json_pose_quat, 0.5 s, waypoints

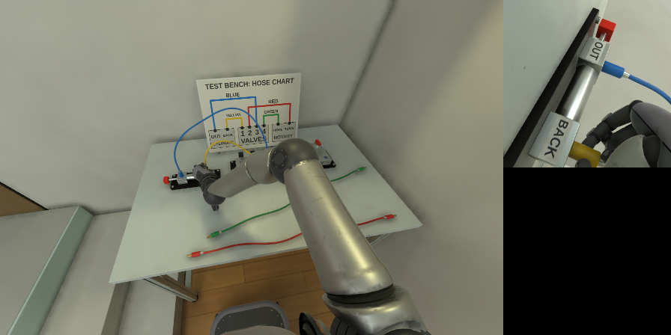R 620 90 47, 82 -30 -48, 42 89 16, 1, tips 12 29 89, 15 48 92, 5 37 53, -9 36 47. Base. Camera 125 -12 581, 66 -10 -74, -15 -99 0
{"arm": {"position": [0.620, 0.090, 0.047], "rotation": [0.507, 0.226, 0.831, -0.042], "gripper": 0.001, "thumb": [0.012, 0.029, 0.089], "index": [0.015, 0.048, 0.092], "middle": [0.005, 0.037, 0.053], "ring": [-0.009, 0.036, 0.047]}, "base": [0.000, 0.000, 0.000]}

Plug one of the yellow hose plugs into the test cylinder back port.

{"arm": {"position": [0.619, 0.092, 0.048], "rotation": [0.495, 0.207, 0.840, -0.077], "gripper": 0.000, "thumb": [0.018, 0.049, 0.076], "index": [0.021, 0.024, 0.074]}}
